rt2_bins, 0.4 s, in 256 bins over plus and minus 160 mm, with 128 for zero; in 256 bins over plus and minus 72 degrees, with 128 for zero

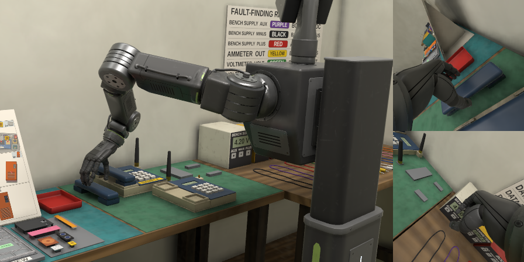R 426 -282 166, 1 0 -100, 99 17 1, 12, tips 13 22 105, 13 57 106, 6 36 62, -8 34 56, -18 33 50. L 535 300 55, 0 0 -100, 1 -100 0, 60, tips 13 -3 104, 18 -76 106, 3 -76 105, -10 -76 102, -23 -78 91. Base. Camera -717 1119 526, 70 -68 -21, -69 -72 5

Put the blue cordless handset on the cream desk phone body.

0 128 128 128 128 128 128 219 128 128 128 128 128 128 128 128 128 128 128 128 128 128 128 127 129 109 128 128 127 76 128 126 128 128 129 128 128 130 128 128 129 128 128 132 128 128 128 128
